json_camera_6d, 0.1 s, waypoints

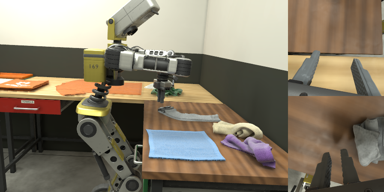R 98 27 1387, -7 96 26, 53 25 -81, 18. L 165 -85 1586, -12 96 -25, -98 -8 17, 55. Base. Camera 1184, 5 -97 -22
{"right": {"position": [0.098, 0.027, 1.387], "rotation": [0.843, -0.083, 0.532, 0.534, 0.251, -0.807], "gripper": 0.018}, "left": {"position": [0.165, -0.085, 1.586], "rotation": [-0.145, -0.270, -0.952, -0.982, -0.082, 0.173], "gripper": 0.055}, "base": [0.000, 0.000, 0.000]}

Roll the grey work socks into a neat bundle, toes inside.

{"right": {"position": [0.104, 0.005, 1.374], "rotation": [0.843, -0.079, 0.533, 0.536, 0.217, -0.816], "gripper": 0.030}, "left": {"position": [0.165, -0.085, 1.586], "rotation": [-0.138, -0.263, -0.955, -0.983, -0.080, 0.164], "gripper": 0.055}, "base": [0.000, 0.000, 0.000]}
